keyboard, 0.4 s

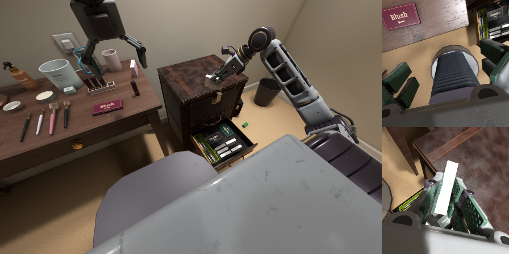R 126 351 577, -53 81 25, 42 -1 91, 18. L -201 193 363, 0 100 0, 88 0 48, 112. Camera 1150, 0 79 61, 100 0 0

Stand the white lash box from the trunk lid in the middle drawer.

R> d47 f23 s59 q9 x8
